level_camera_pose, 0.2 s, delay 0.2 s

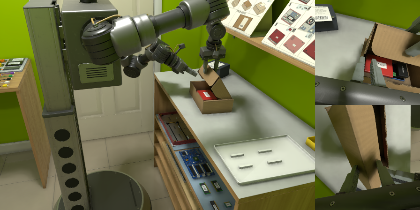R 263 465 1176, 2 98 18, -98 5 -17, 40. L 196 510 1245, 83 54 15, 19 -2 -98, 14. Base. Camera 633, 1 49 87, 100 -1 0
R566616544502598518402505483040 L549627561583554515519498402014 B500500500

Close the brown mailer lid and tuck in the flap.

R565617544504598518402507484040 L544625573580558515521496402023
